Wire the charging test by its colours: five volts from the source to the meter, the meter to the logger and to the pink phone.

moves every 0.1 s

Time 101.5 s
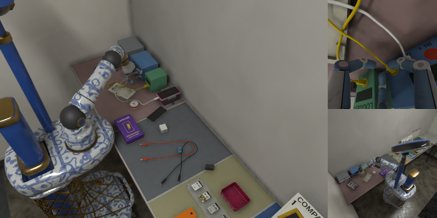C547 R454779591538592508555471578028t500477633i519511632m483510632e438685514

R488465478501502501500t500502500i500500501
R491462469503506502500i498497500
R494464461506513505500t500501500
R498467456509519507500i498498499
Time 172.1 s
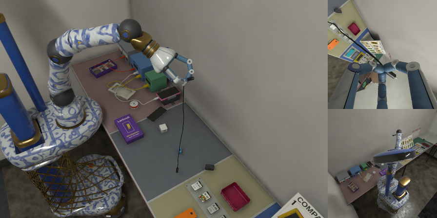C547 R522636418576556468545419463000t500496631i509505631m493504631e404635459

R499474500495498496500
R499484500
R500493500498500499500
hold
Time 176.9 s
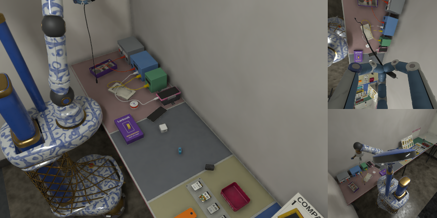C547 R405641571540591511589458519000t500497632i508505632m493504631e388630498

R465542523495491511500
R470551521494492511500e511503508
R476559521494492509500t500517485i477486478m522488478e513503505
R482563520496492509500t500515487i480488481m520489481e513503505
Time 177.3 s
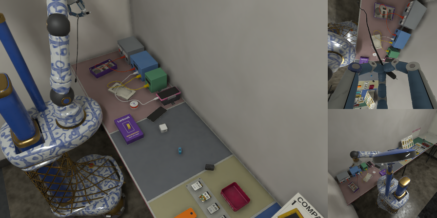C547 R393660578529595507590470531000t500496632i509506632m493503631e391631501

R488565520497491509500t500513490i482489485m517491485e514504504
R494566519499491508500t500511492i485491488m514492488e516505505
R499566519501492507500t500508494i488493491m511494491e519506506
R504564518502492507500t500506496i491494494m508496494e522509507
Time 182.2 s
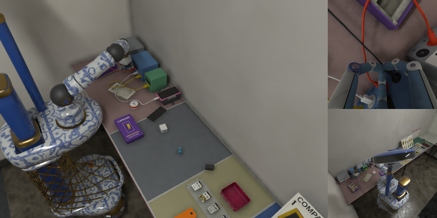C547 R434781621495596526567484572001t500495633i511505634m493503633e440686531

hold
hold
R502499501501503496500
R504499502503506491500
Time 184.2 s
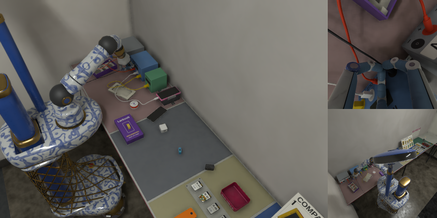C547 R437780623517593532572466560002t500492633i512501634m493502632e432678535

hold
Rt500516490i480495485m515494487
R510500503
Rt500517489i479494483m516493486
R509500503
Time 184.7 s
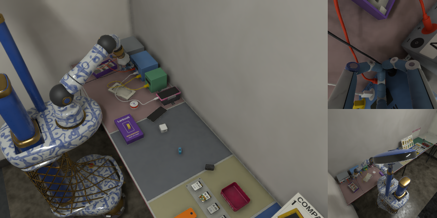C547 R437780623519593532573465559002t500492633i512501634m493501632e430677536

R505500501t500509493i486498488m509498491
R502499500t500493500i500506496m495506498
R501499500t500482501i511510499m485511501
Rt500479502i513511499m484511502
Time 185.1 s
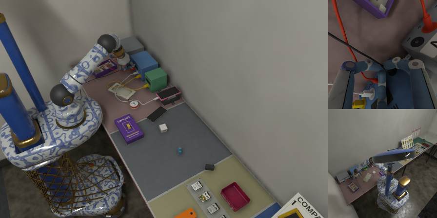C547 R438780623520593532573464558018t500482633i517505631m487507631e430676536

Rt500480502i512511501m485509503
R500498499t500493500i506507501m491507502
R494487496t500500499i501503501m493506501
R486474492t500503499i498501500
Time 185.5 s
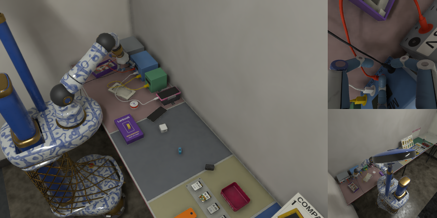C547 R436776622520592532573464558042t500471633i525514633m475515633e429674535

R474468487498499500500m499501500
R465468483496497501500i499499500m502499500e489473487
R457477480494495502500e490478489
R452488476492494503500e489484494
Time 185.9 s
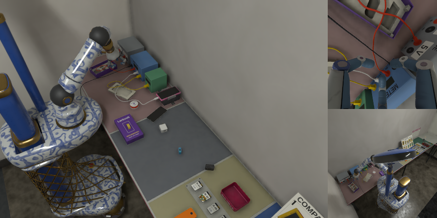C547 R420765613517594528570468564039t500473633i524513633m476514633e424662530

R449495475491493503500e489489498
R449499474490492503500e491493501
R449501474489491504500
R449503474489490505500
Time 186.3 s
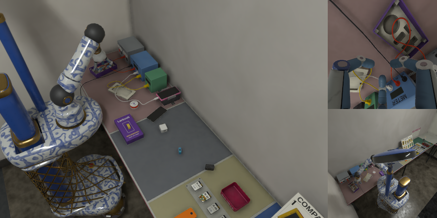C547 R398764602511598516562481576039t500473633i524513633m476514633e419658530

R449506474490491505500
R450509474490491505500e493506511
R454515477491492505500e495511514
R462521481493494504500e494513517
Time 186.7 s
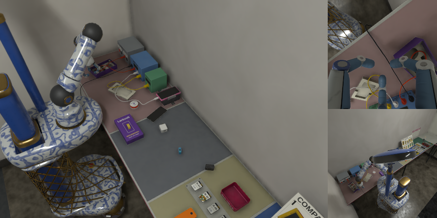C547 R379768592504600505554494584039t500473633i524513633m476514633e415659534

R474526486496496503500e495514517
R486527493498498502500e498515515
R494522497498499501500
R499515499
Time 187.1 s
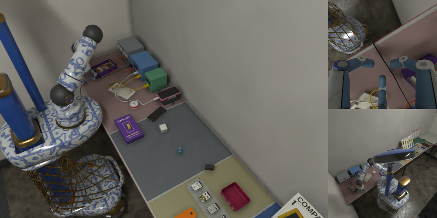C547 R371780587501600500550499586039t500473633i524513633m476514633e413665541

R500508499
R500503500
R500501500
hold
hold
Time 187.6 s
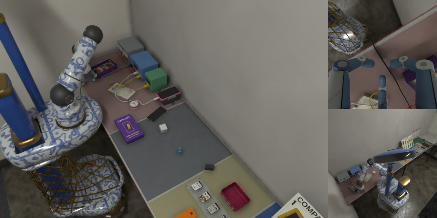C547 R371782587501600500550499586039t500473633i524513633m476514633e413667542

R501505500
R501511499501500501500
R501512499
R501509499500499501500
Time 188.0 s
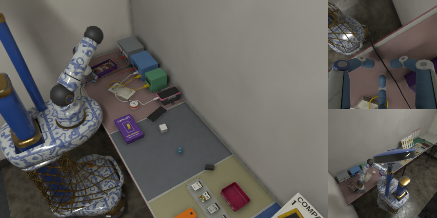C547 R372785587500600501550499586039t500473633i524513633m476514633e414668543

R500506500
hold
hold
hold
Rt500505500i495498500m505497500
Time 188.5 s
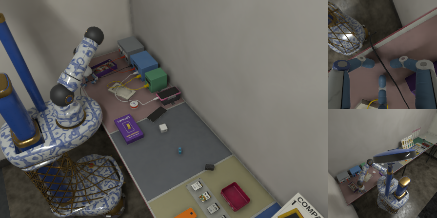C547 R372787587500600500550500587039t500473633i524513633m476514633e414670543

hold
Ri495498500
Rt500503500i496497500m505497500
Rt500503500i496497500m505497500
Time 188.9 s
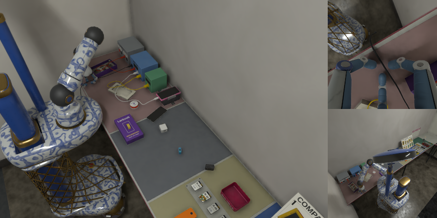C547 R372787587500600500550500587029t500477633i519511633m481511633e414670543

Rt500503500i496497500
Rt500504500i495497500m505497500
Rt500504500i495498500m505497500
Rt500504500i495498500m505497500
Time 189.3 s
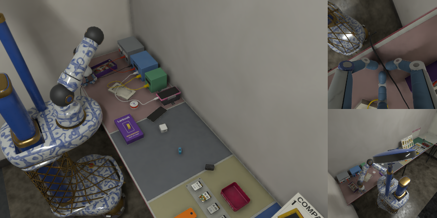C547 R372787587500600500550500587017t500482633i514508633m487508633e414670543

Rt500504500i495497500m505497500
Rt500505500i495497500m505497500
Rt500505500i495497500m505497500
Rt500505500i495497500m505497499
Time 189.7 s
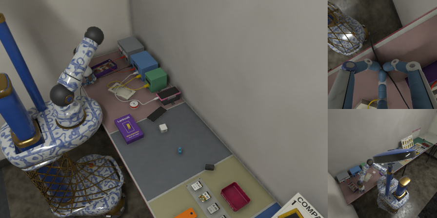C547 R372787587500600500550500587007t500487633i509505634m491505634e414670543

Rt500505500i494497499m506496499
Rt500506499i494497498m502498498
Rt500507499i498499498
Rt500506496i491495493m509495493
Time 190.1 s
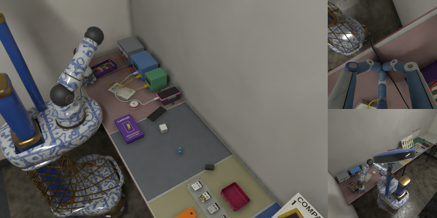C547 R372787587500600500550500587003t500491634i508505635m491505635e414670543

Rt500513489i482489483m520489483
Rt500518483i474484472m528484472
Rt500519482i473485469m528484469
Rt500518485i474486472m525486473
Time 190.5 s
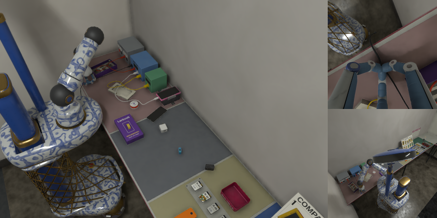C547 R372787587500600500550500587000t500494631i506503632m496502632e414670543

hold
hold
R505493495501500500500
R511486491t500518484
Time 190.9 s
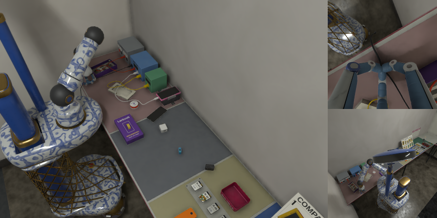C547 R373786586500600501550499587000t500494631i506503633m495503632e414668542

R515481489502500499500
R517479488502500499500e509481477
R520477489502500499500e510481475
R521477491502500499500e508482475
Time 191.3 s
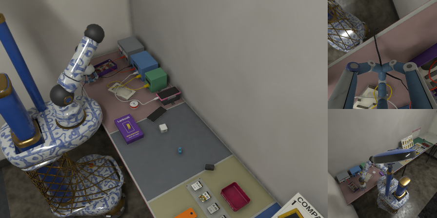C547 R379778582501600504550496587000t500494631i506503633m495503632e418660532

R521477494502500499500e506483475
R522477496503500498500e505484475
R523478498503500498500
R524479501503500499500
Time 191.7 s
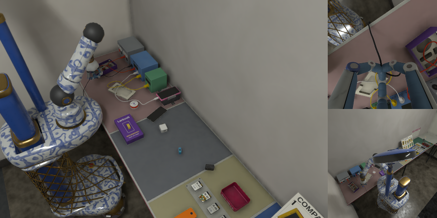C547 R390767580503600509549490586000t500494631i506503633m495503632e420652521

R524480504503501499500
R524480506503501498500
R524481508503500498500
R524482510503500498500
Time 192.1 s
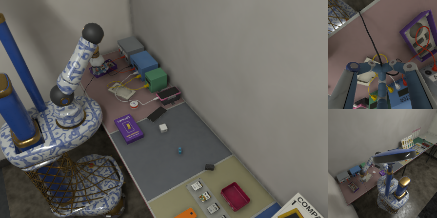C547 R400758583505599514550485586000t500494631i506503633m495503632e422648513

R524482512504500498500e506499489
R523483512504500498500
R524484513503500499500
R523484514503500499500
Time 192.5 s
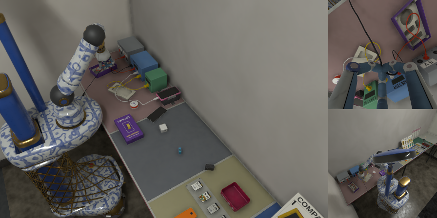C547 R411751589507598519549480585000t500494631i506503633m495503632e425648509

R524484514503500498500
R523485514503500498500
R521486513
R519487511502500499500e507505499
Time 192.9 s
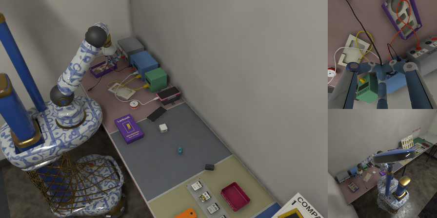C547 R421744595509597522549476584000t500494631i506503633m495503632e427649508

R514490508
R510494505
R506496504
hold
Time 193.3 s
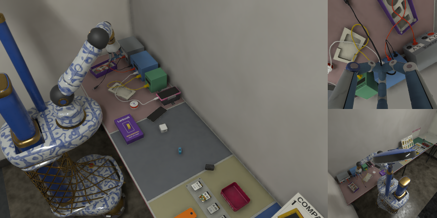C547 R426741598509597524548475584000t500494631i506503633m495503632e429651508

hold
hold
hold
R500502500
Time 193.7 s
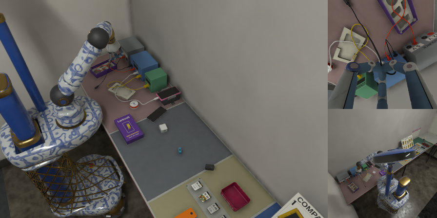C547 R426741598509597524548474584000t500494631i506503633m495503632e429651508

R499514503
R498527505499500500500
R497537507497500501500
R496542508496500502500e510525525
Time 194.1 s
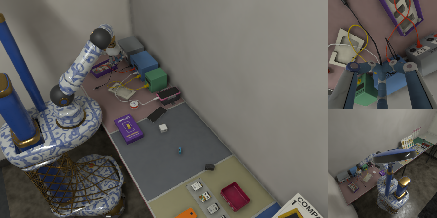C547 R425749600509597523549476584000t500494631i506503633m495503632e430655514

R496544508496500502500e510528526
R497543508496500502500e507527525
R497540507496500501500e505526523
R497535506497501501500
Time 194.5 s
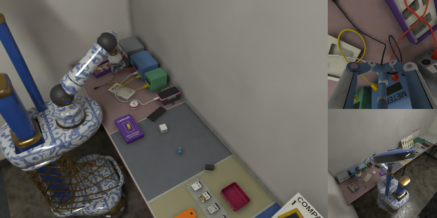C547 R423770603506599515549484586000t500494631i506503633m495503632e434668525

R498526504
R498518503
R499510502500500500500
hold
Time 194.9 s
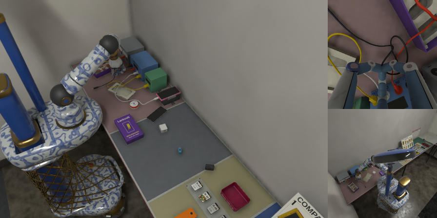C547 R422779605505599514550486585000t500494631i506503633m495503632e434673529

R500501500
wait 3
Rt500515486i477487475m522488476
Rt500503494i491495488m508495489
Rt500488501i508505498m491506499
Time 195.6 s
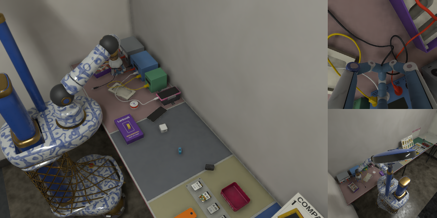C547 R422779605505599514550486585000t500493631i506502632m495502632e434673529

Rt500482503i515510500m484510501
Rt500481505i517511502m482512503
Rt500489501m486508502
Rt500497499i505503501m495503501
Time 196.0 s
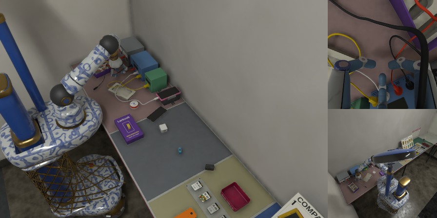C547 R422779605505599514550486585033t500475634i521512632m479512632e434673529

Rt500501499i500500501
Rm502499500
hold
Rt500501500
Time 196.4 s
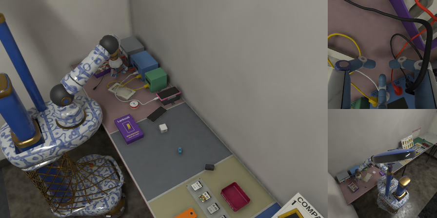C547 R422779605505599514550486585033t500476633i521512633m479512633e434673530

hold
hold
R497492501499501500500t500494500i505503500m495503500
R494485503498502501500t500490503i510506504m490506504
R490481505498504502500t500487507i512507508m487507508
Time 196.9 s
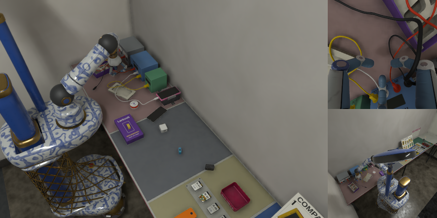C547 R421775606504599512552488584046t500469634i527515635m474515634e433672530

R489479506498506502500t500490507
R488479506497507502500m495503505
R486479505496507502500t500497502
R486479505496507502500t500499501e493498506
